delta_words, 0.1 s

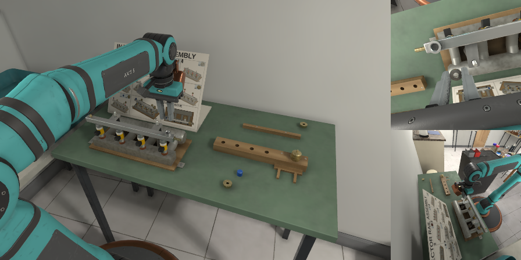R -107 508 714, 1 100 0, -93 1 36, 21. Camera 671, -2 62 78, 100 3 0

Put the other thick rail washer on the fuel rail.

R left 34 away 12 tipleft 1 close 21
